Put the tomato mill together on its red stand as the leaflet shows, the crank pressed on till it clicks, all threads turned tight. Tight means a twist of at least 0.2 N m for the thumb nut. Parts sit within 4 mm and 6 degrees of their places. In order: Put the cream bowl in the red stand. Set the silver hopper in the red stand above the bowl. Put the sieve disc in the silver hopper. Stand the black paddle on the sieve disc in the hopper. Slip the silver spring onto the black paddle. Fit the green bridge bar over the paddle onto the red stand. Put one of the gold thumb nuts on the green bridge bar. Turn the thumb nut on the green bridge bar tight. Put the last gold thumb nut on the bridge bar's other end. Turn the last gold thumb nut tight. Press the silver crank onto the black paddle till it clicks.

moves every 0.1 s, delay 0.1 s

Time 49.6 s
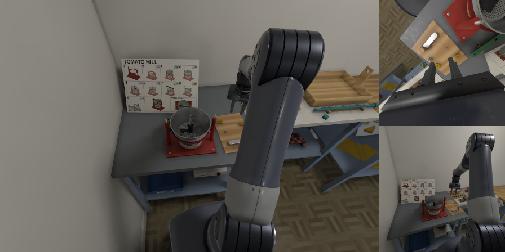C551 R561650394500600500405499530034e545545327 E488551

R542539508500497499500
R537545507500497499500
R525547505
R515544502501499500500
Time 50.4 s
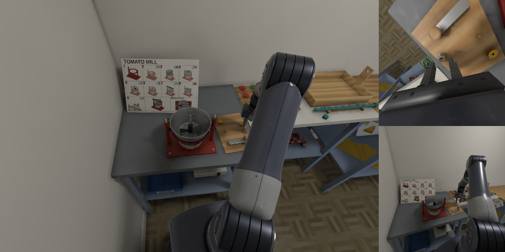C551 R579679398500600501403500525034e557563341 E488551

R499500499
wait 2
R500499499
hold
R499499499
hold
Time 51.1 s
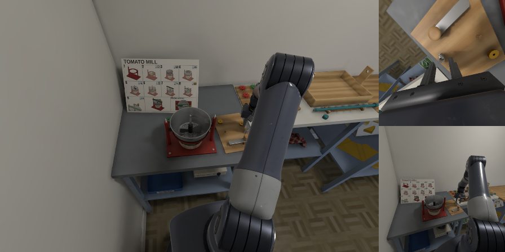C551 R578680398500600501403500525034e557563341 E488551

hold
hold
R500505499
R501512498
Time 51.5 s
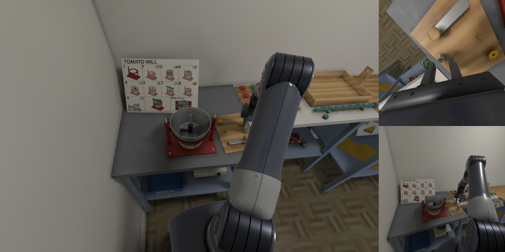C551 R578680398500600501403500525034e557563342 E488551

R501517498
R500518498500499499500
R500515499
R500510499500500500500
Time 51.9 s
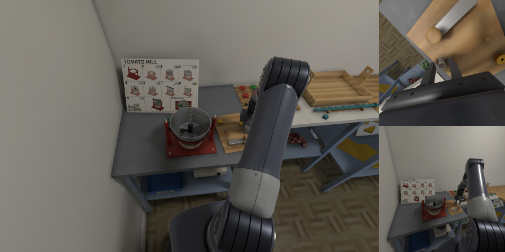C551 R578688398501600500403501524034e558567344 E488551

R500505499
R500501499
hold
R500499499500500500466
hold
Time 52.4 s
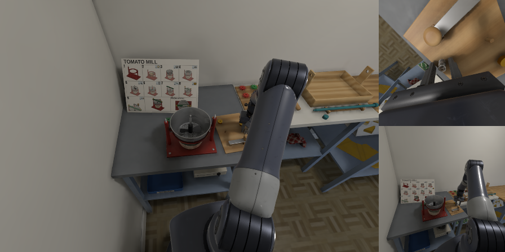C551 R578689398500600500403500525034e558569345 E488551

hold
hold
hold
hold
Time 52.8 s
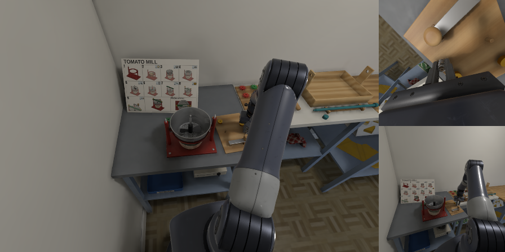C551 R578689398500600500403500525016e558569345 E488551

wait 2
R499491499
R499480499
R496467499500499500500
R493458498500498500500
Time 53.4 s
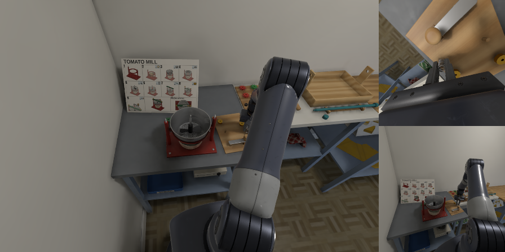C551 R578684397500600500403500525016e557563342 E488551

R487452496500497500500
R481452495500496500500
R474454494500495500500
R468456493500495500500
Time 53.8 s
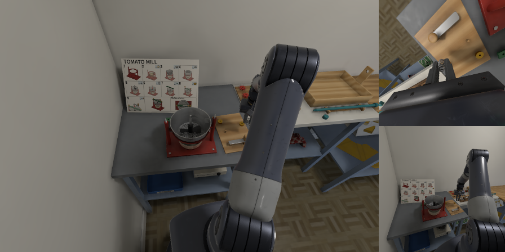C551 R571663396501600501402501519016e550550332 E488551

R464461492499494500500
R460464491499493500500
R458468490500493501500
R455471489500494501500
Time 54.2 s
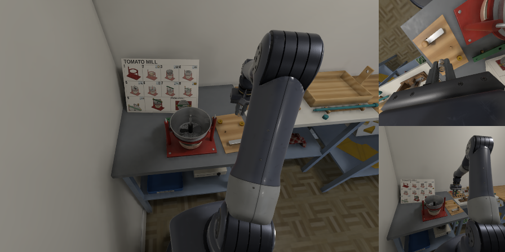C551 R555647393501600500401501510016e540541323 E488551

R454475489500494500500
R451477490500493500500
R451478490500494501500
R451480489499494501500
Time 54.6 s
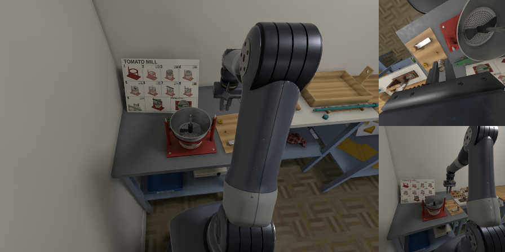C551 R534636389501600501400501500016e531536314 E488551

R451483489500494500500
R451486489500495500500
R453494489500496501500
R460504491500497501500
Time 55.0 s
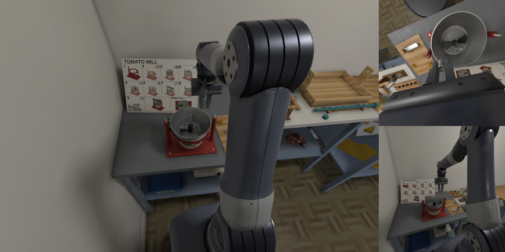C551 R513629384501600501400501492016e524534310 E488551

R475512494
R491514497
R499509499
hold
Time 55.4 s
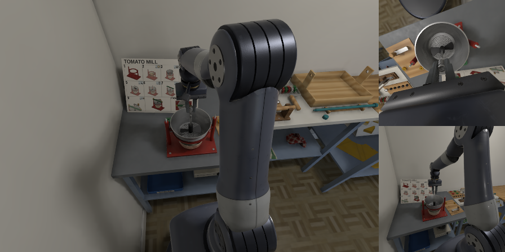C551 R503634382501600500400501490016e521535311 E488551

hold
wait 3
R502500500
hold
hold
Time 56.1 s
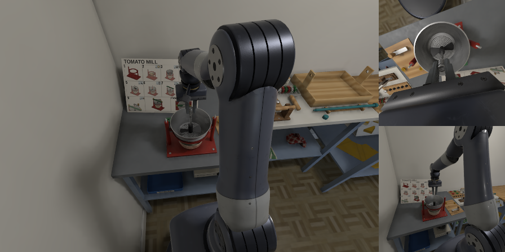C551 R504634382501600501400501490016e522535311 E488551

hold
R500504499
R500509499499500500500
R500512499
R501514500
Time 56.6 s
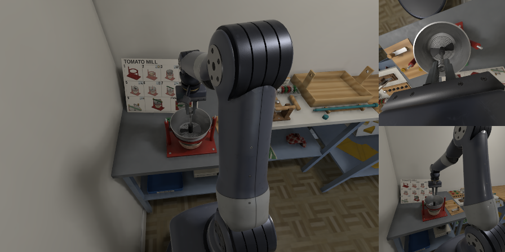C551 R503637382501600500400501490016e521536313 E488551

R501520499
R501525499
R501526499
R501522500
